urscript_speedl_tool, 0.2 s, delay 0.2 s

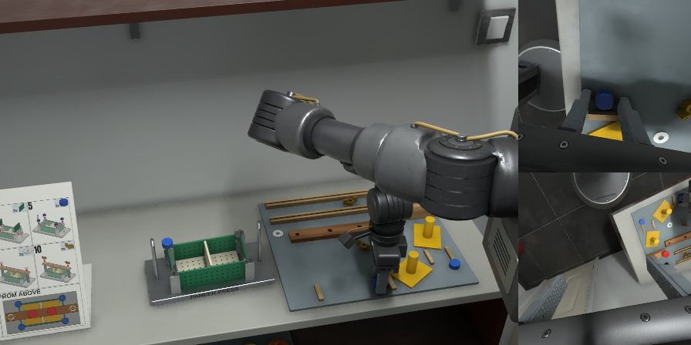R 604 615 1086, 0 100 0, -100 0 1, 110. L 249 1041 1038, 0 100 0, -1 0 100, 38. Base. Camera 1066, 0 59 81, 100 1 0

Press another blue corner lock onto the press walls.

speedl(in_tool([0.000, 0.000, 0.000, 0.00, 0.00, 0.00]), a=5) # right
rq_move(0) # right
speedl(in_tool([-0.001, -0.003, 0.002, 0.00, 0.00, 0.00]), a=5) # left
rq_move(254) # left
set_base([0.000, 0.000, 0.00])
